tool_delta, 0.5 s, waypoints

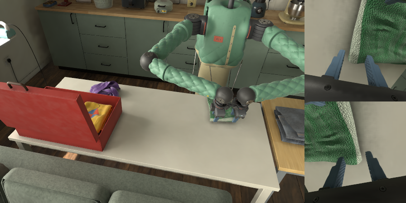R 369 892 952, 1 96 28, -4 28 -96, 41. L 477 892 948, 1 96 28, 4 -28 96, 41. Base. Camera 1739, 0 64 77, 100 -1 0

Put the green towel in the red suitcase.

R500500524 L500500524 B500500500
